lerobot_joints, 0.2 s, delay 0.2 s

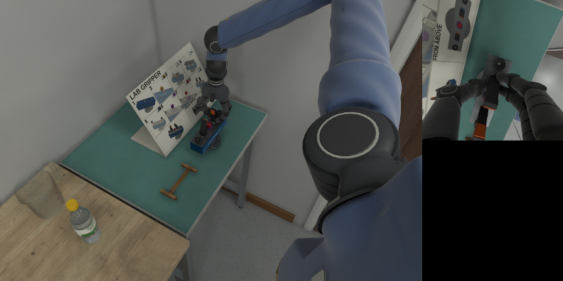R joints 65 112 -101 104 -54 -1 -79, 248 -884 120, 2 -3 -100, -94 33 -3, 15, tips 0 -20 176, 15 17 177, -15 18 178. Torso joints 915. Base. Camera 313 60 1071, -4 -65 -76, -100 5 0
{"j1.pos": 65.5, "j2.pos": 112.2, "j3.pos": -101.0, "j4.pos": 103.8, "j5.pos": -53.8, "j6.pos": -1.0, "j7.pos": -79.5, "grip.pos": 10, "thumb_x.pos": 0.0, "thumb_y.pos": -19.8, "thumb_z.pos": 176.2, "index_x.pos": 15.2, "index_y.pos": 17.2, "index_z.pos": 177.1, "middle_x.pos": -15.2, "middle_y.pos": 18.3, "middle_z.pos": 178.3, "t1.pos": 915.0, "forward.pos": 0.0, "left.pos": 0.0, "turn_left.pos": 0.0}

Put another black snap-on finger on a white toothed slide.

{"j1.pos": 65.5, "j2.pos": 112.3, "j3.pos": -101.0, "j4.pos": 103.9, "j5.pos": -53.8, "j6.pos": -1.0, "j7.pos": -79.5, "grip.pos": 8, "thumb_x.pos": 0.0, "thumb_y.pos": -18.8, "thumb_z.pos": 176.2, "index_x.pos": 15.2, "index_y.pos": 17.5, "index_z.pos": 177.1, "middle_x.pos": -15.2, "middle_y.pos": 16.3, "middle_z.pos": 177.3, "t1.pos": 915.0, "forward.pos": -0.1, "left.pos": 0.1, "turn_left.pos": 0.0}
